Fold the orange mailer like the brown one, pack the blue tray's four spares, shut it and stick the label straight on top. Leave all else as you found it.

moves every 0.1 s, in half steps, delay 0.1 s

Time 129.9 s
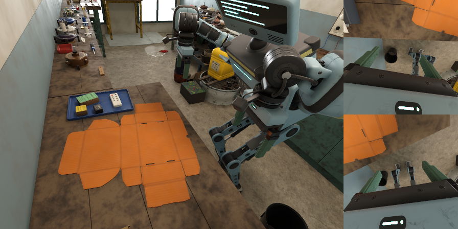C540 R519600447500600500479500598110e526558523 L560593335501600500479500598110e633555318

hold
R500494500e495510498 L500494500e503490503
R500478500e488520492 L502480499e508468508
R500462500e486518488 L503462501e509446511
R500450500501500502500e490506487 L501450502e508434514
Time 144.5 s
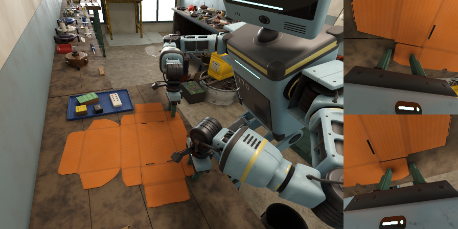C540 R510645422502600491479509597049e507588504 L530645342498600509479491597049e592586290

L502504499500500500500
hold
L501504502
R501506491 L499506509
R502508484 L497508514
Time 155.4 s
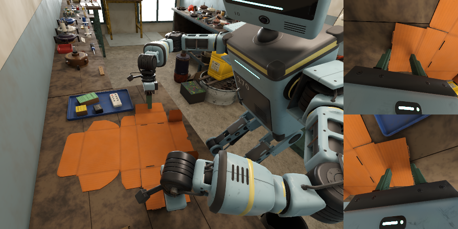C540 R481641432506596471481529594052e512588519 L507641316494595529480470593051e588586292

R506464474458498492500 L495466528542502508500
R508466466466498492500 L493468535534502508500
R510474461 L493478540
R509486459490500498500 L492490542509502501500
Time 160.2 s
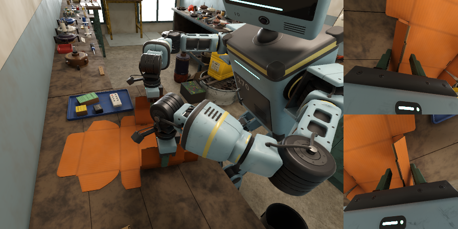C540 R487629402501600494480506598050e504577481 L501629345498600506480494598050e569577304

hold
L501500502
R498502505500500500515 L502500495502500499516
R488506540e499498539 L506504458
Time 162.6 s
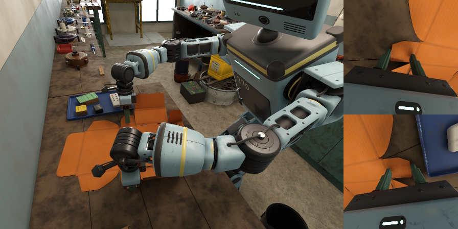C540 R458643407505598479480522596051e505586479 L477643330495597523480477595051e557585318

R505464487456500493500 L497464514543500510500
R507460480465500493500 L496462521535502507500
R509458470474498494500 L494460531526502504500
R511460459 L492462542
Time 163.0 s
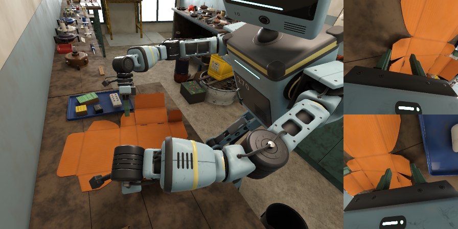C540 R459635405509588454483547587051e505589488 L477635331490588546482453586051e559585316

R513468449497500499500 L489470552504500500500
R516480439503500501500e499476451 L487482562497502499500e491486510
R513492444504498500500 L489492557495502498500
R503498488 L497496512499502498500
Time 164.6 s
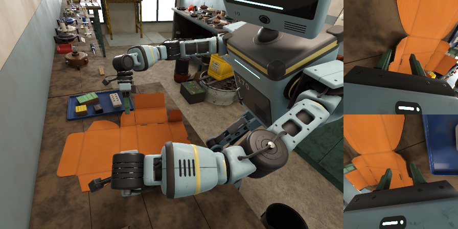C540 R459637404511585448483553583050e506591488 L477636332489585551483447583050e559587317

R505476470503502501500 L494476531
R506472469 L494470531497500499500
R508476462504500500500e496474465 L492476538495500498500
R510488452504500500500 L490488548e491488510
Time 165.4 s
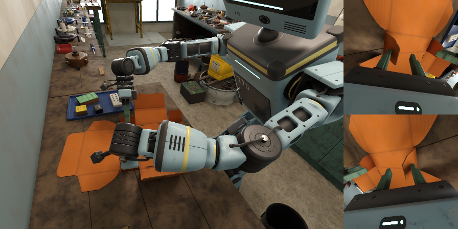C540 R463633387510587451483550585050e507587472 L473633350490586549482450585050e555586321

R504534474 L496534526
R502532484 L497532514
R501520493 L499520507
R500506500 L498506501
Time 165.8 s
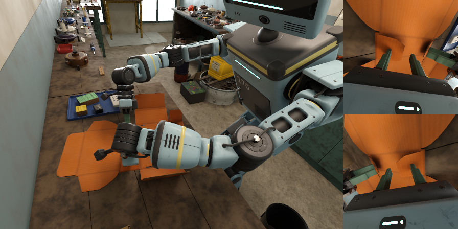C540 R464640382510587451483550585050e508590467 L472640355490586549482450585050e555590323

R498490505504500500500 L500490496496500500500
R498480512510500502500 L502478490490500498500
R495478519519500505500 L505478481479500496500
R495484528531500506500 L505484472469500494500
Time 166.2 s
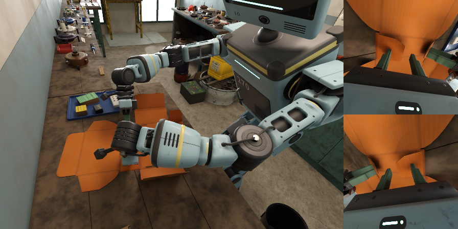C540 R464637383509589456482545587050e508587467 L472637353491589544482455587050e554586323

R492494534541500509500 L507492465460500493500
R492502538544500512489 L507500460456500493490
R487510536542502528500 L501508461451496508500e505470487
R481512532536504544480e495474509 L493514464450496525483e521478463
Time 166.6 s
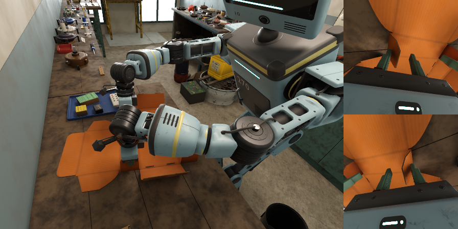C540 R462636391501599483480516597039e509581461 L473636345494599516480483597040e553580323

R480510526521504539500 L490518467466498527500
R484504520506502524500 L487516475485500521500
R491504510498500512500 L489512485497500512500
hold
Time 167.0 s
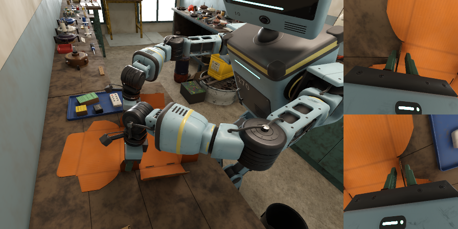C540 R458638395478597496480500598023e507578465 L472639340478597495480501598024e557580318

hold
R500500500
hold
hold
R499500498500500500476 L499502498
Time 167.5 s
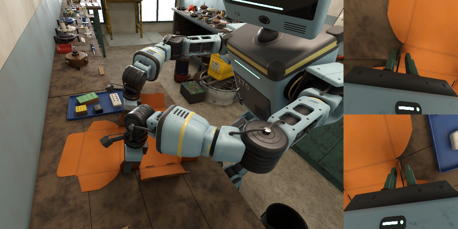C540 R458638396476597495480500598023e507578467 L471640339476597495480500598024e557580317

hold
L500500500
hold
hold
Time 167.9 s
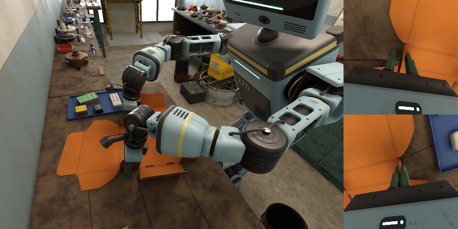C540 R458638396476597495480500598002e507578466 L471640339476597495480500598024e557580317

R503498501498500512500 L504496500501500497500
R508494503495500528500 L512490502500500496500
R513490505491500545500 L517484504501500493500
R518488506488500555500 L522484506503500492500
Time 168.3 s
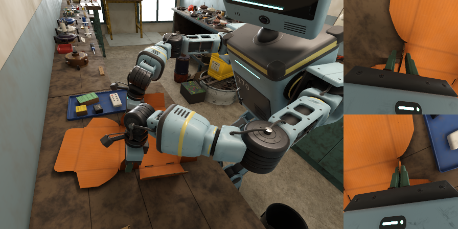C540 R459636396458590492480500598002e505576473 L473638339479598496480500598024e558579317

R522490506489500561500 L528486505502498490500
R526492506489500566500e497500525 L531488506501500491500
R526496506489498561500e499510509 L529492507501500491500
R524500505489498552500e501522497 L526496506501500493500
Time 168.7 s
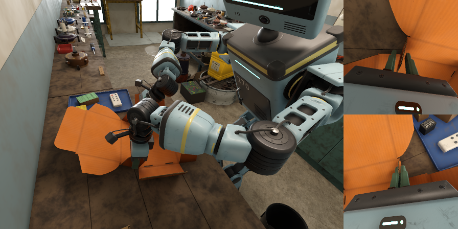C540 R465633397422561485481500598002e505576479 L480635341485599497480500598024e559578314

R517504504492498538500e501522493 L519498505502500495500
R511506500495498524500 L512500502502500495476
L504502500501500497500
R502508499 L500502500
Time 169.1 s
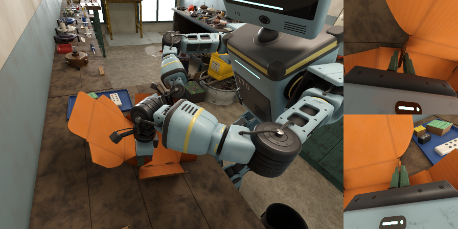C540 R467632398412544482480500598002e505579479 L483635342488599498480500598008e560577313

R499508503
R499508503503502501528
hold
hold
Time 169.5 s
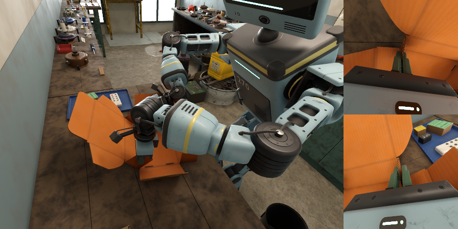C540 R467633397412544482480500598023e505580478 L483635342488599498480499598002e560578313

R498500501500500500500
R507498501
R543488510
R581480518e499490503
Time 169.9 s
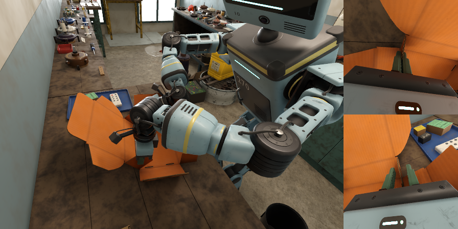C540 R471632398412544482480500598030e505580479 L483635342489599498479499598002e560577313

R602482520501500502500e501492491
R606490520499500503494e503504481
R607500522499500503500e506520474
R604506521e508528466
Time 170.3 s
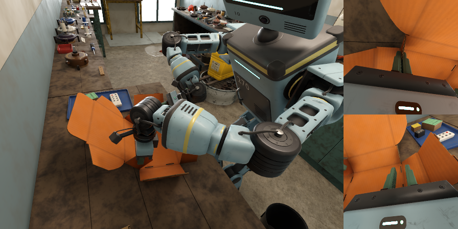C540 R493629403412543481479500598024e505580476 L483635342489599498480499598002e560577313

R597514518500502504500e508530458
R589520515e513502434
R566518511e515462427
R529508507501500502500e509462455
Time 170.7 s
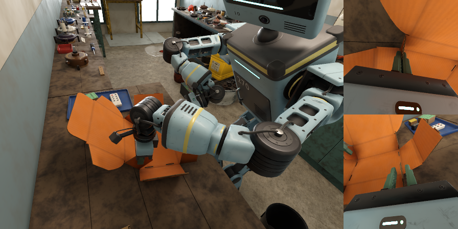C540 R512633406411541481480500598024e508580464 L483635342489599498480499598002e560577313

Re502484488
hold
hold
hold
R497500497
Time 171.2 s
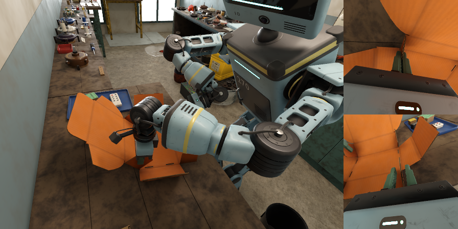C540 R512633407410541482480500598024e508578462 L483635342489599498479500598002e560577313

R494500496500500500476
hold
R497500499
hold
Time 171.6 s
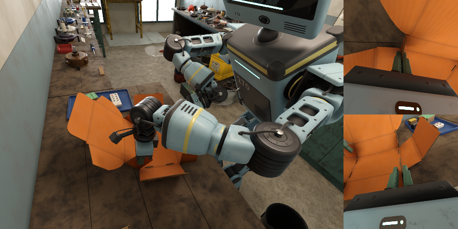C540 R511633406410541482480500598005e508578463 L483635342489599498480499598002e560577313

R496500502501500497500
R494498500503502488500
R487496499508502473500
R477494497511502454500e486470560
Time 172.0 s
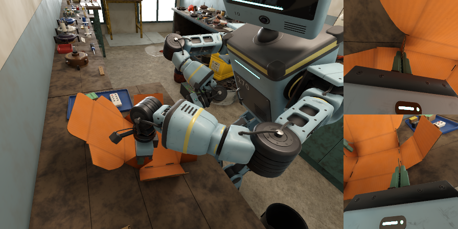C540 R511633406414547481479500598002e507576467 L483635342488599498480499598002e560578313

R468494496513502438500e489468572
R461498495516504426500e491478571
R458502494519504421500e495492554
R458510494520504418500e497506529
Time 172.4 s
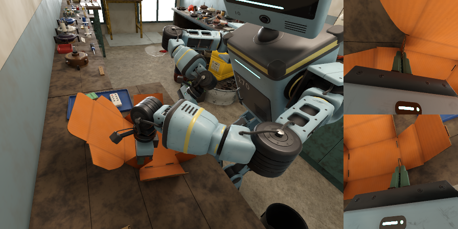C540 R505631405438578487479500598002e505571479 L483635342488599498479499598002e560577313

R462514492517504421500e500518500
R468518492515502428500
R473520492515500437500
R476520495513500444500
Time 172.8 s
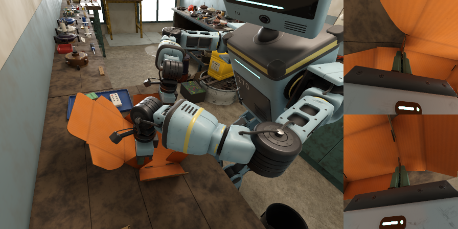C540 R497633403491600498479500598002e505574481 L482635342488599498479499598002e560577313

R476524495510502461500
R476528495505502476500
R477530497
R479530496 L500502500498502505500
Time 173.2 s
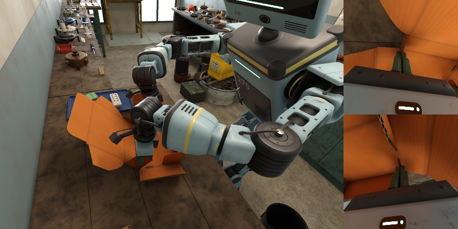C540 R492637402527596506479500598002e506581470 L483635341488599498479499598002e560577313

R483526496 L505506502493502525500
R488520498 L513508501488502544500
L518514501487502556500
L520516500484500561500
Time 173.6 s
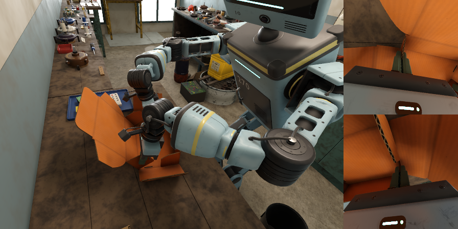C540 R491639402527596505480500598002e507581469 L485635342466594493479500598002e570579303

L518520501485500558500
L515520500488502553500e547538472
L512522502492502538500e532528482
L507522501495500519500e515522494
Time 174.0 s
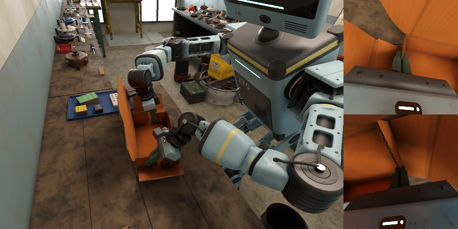C540 R490639402526596505480500598002e506582469 L489638343429569486480500598002e581587296

L503518501
R496514502500500504522 L502518499
R498508501
R503494501
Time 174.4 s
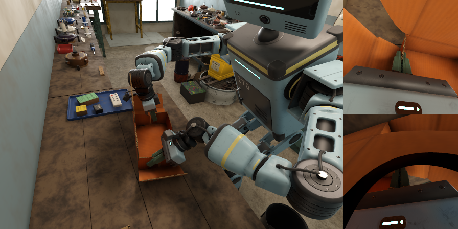C540 R490640402526596506480500598016e506582470 L489638343425565485479500598002e582588296

R504462500e497472512
R504434500499500503500
R512412502497500514500
R521404504496500526500
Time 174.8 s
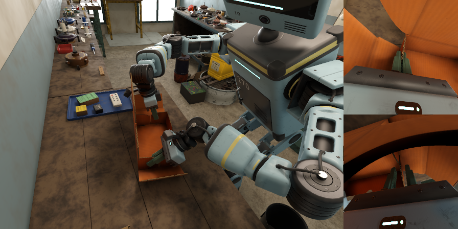C540 R492630402523597505480500598024e505575473 L489638343425565485479500598002e582588296

R517432504497500523500
R507474501498500510500
hold
R497502499
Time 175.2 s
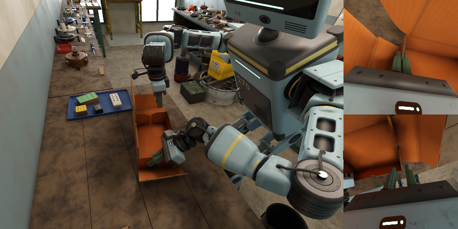C540 R495618403510599502480500598024e505569477 L489638343425565485479500598002e582588296

hold
hold
hold
R497502497
hold
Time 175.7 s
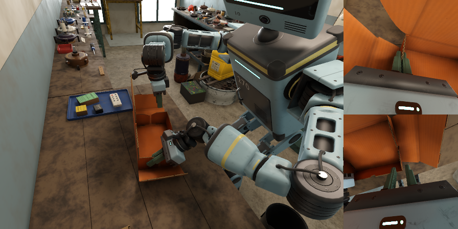C540 R494618403510599502480500598024e505569477 L489638343425565485479500598002e582588296

hold
hold
R468496544493500503500e496498558
R440492588484500509500e496498608
R424490614478500509500e503506636
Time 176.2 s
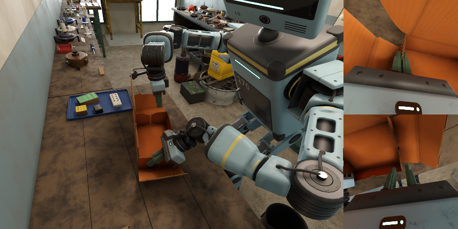C540 R490618409508600499480503598024e505569488 L489638343425565485480500598002e582588296

R429494610478500509500e513512629
R438508611477502507500e524518629
R450518603474502506500
R470546569477502503500
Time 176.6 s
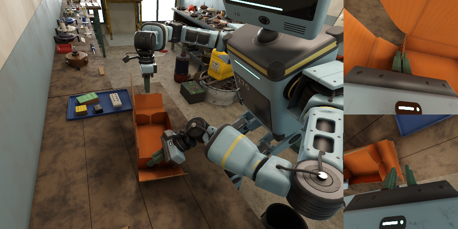C540 R476618432502598481480519596024e509573515 L489638343425565485480500598002e582588296

R487572525482500499534
R500580478487500499500
R506574452489502500500
R509550433489504505500
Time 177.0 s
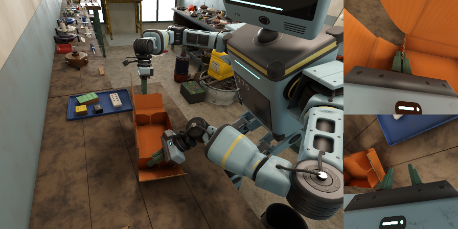C540 R474632436501595469480531593054e511583519 L489638343425565485479500598002e582588296

R509520424487506510500e490510472
R510484420480508515500
R510464420477508516500
R511462417476508515500
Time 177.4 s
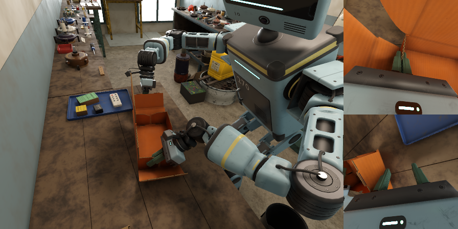C540 R476634420492590458481540590058e509584514 L489638343425565484479500598002e582588296

R512470415475510513500
R514484414481508512500
R515498418492508512500e487502443
R516508424509506516500
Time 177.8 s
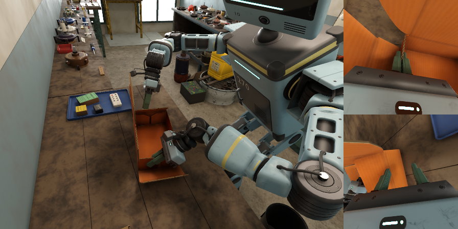C540 R479629406482583447483550585056e508586509 L489638341426565483477499597002e582588296

R511522443528506521500
R503528477543506525500
R500522494548506527500 L501518508500504500500
R497520499549504529500
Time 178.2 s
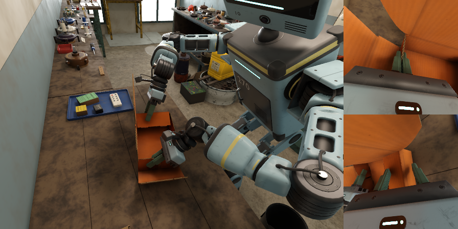C540 R481632394465587465479529594058e505581487 L489638342427566483478500598002e581587296

R496520502547504528497e503470419
R496520506528502525500
R496522510507502523493
R495524515500500522500
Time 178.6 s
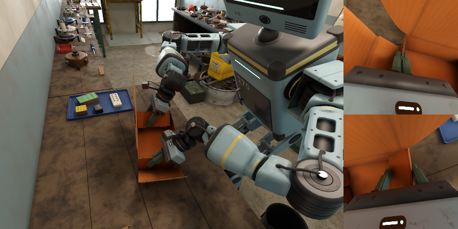C540 R481635394449585488479501598055e505577477 L489638342426566484478500598002e581587296

R494524518500500520487
R493516520501500513500
R494506522502500506478
R493502518503500503500
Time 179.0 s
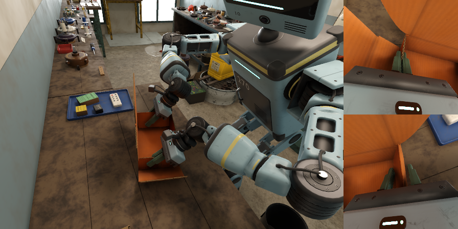C540 R481639397438577488479498598029e505580479 L489638343426566485479500598002e581587296

R491500515503502503477
R493498509
hold
hold
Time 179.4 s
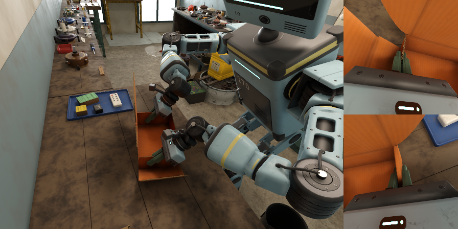C540 R480639399437577489480498598009e505580480 L489638344426566485480499598002e581587296

R497514503506498504497
R497528503510496504500
R497538503513496505500e502508480
R497546503515498505509
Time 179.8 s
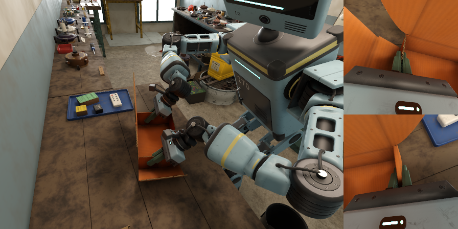C540 R480639399436576489480497598009e505580479 L489638344426566485480500598002e581587296

R498548505
R497544503510500502511
R499542503510500502500
R496536502509500507500
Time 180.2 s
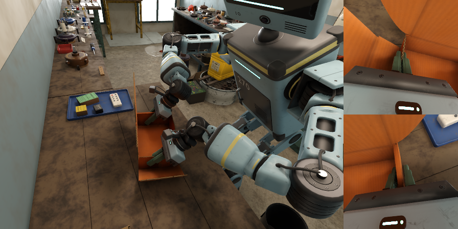C540 R480641400436576493479492598022e505580478 L489638344426566485480500598002e581587296

hold
hold
R507514501500506506510
R516494502499510503540 L500518496500500500522
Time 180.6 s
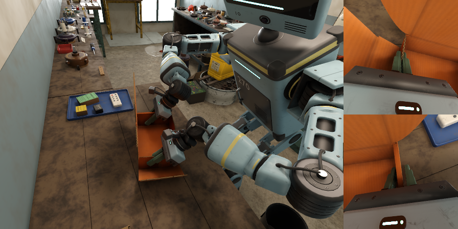C540 R480641400437577495479489597029e505579477 L489638344426566485480500598002e581588296

R516486497496508491540
R506484493494506476540
R500490494495504463529e499492509 L499512498498498501500
R501500493499502457500e500496500 L501506497
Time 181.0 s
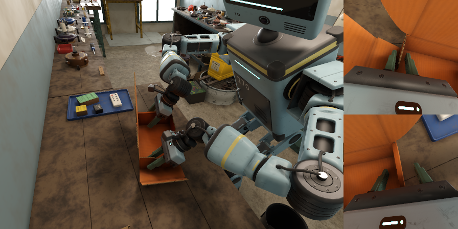C540 R483638400448586497484494599083e505579478 L489639343427566485480500598024e581587296

R516506482503502455500 L509472496499504503500
R531512472504500459500 L518434497500506500500
R527514467503500466500 L521410498504504483500e511458489
R514520470503500475500 L520420502507502465500e490452502
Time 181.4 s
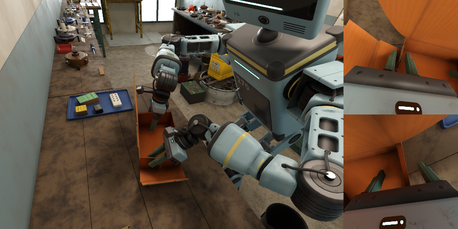C540 R487640395477597499483497599090e506581472 L492630343428568487483500598024e584582294

R503516481503500486500 L513450505505500472500
L503484503503500488500
L500500500
hold
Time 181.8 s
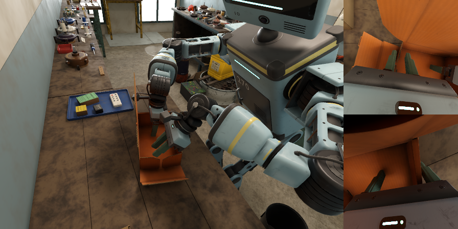C540 R488642392486599501483497599090e507582468 L494621343439579490483500599024e582578294

hold
hold
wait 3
R504508498 L518486451509500481500
R509514496 L533470404521502463500
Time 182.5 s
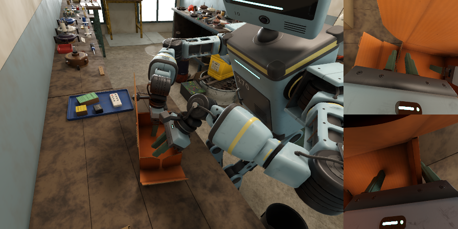C540 R488642392486599500483497599090e507583468 L495621343441580491484500599024e585577293

R508516494 L535470383529504455500
R503516497 L531486389530506453500
L526502391529508455500
R499510503 L521516396529508460500e483500507
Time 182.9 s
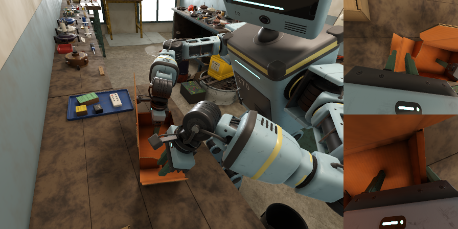C540 R489645391486599500483497599090e507584468 L501616321466594507484487598024e591574290

L516544424524506470500e478508509
L506566463520506481534
L499580503513504490500
L490580537511500500500
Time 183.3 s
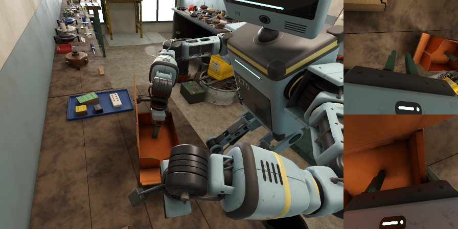C540 R489645392486599499483499599090e507584468 L504627305490596528485471594040e587578292

L486558560508496508500
L483528572508494514500
L479494578510494519500e515506494
L478470581516492523500e516498491
